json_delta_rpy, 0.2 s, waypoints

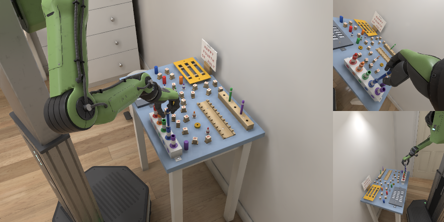R 254 -296 182, 3 -5 -100, 100 -3 3, 22, tips 15 28 125, 24 65 126, 6 65 125, -10 40 66. Base. Camera -262 -884 927, 48 55 -69, 73 -69 -4

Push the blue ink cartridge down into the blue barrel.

{"arm": {"position": {"x": -5.3, "y": 10.1, "z": 25.8}, "rotation": {"roll": 1.7, "pitch": -2.4, "yaw": 9.9}, "thumb": {"thumb_x": 0.1, "thumb_y": -0.1, "thumb_z": 0.0}, "index": {"index_x": 0.0, "index_y": 0.3, "index_z": 0.0}, "middle": {"middle_x": 0.0, "middle_y": -0.1, "middle_z": 0.0}, "ring": {"ring_x": 0.0, "ring_y": 0.2, "ring_z": -1.1}}}
